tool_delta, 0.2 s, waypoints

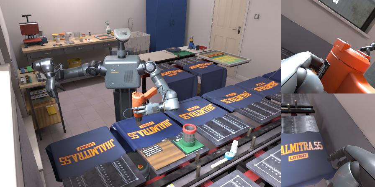R -553 625 1270, 33 92 23, -19 31 -93, 71, tips 17 -13 122, 29 105 124, 6 44 75, -13 40 67. L -25 691 1204, -76 32 57, 63 10 77, 74, tips 17 -5 124, 28 -99 126, 6 -91 125, -14 -43 56. Base. Camera 937, -1 44 90, 100 2 0

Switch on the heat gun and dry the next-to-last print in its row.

R500499500500500500499t500500500i500500501m500501500r500500500 L500521487499500499485t508451488i500514503m498524497r500500500 B500500500
